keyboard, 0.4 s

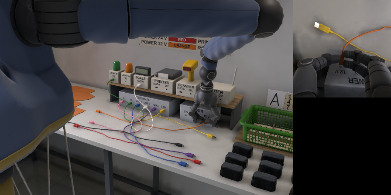R 282 627 1330, 2 99 12, -91 -3 42, 5, tips 0 -16 158, 15 11 159, -15 12 160. Base. Camera 662, 0 35 94, 100 0 0

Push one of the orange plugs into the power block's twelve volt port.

> d2 f4 w4 x5
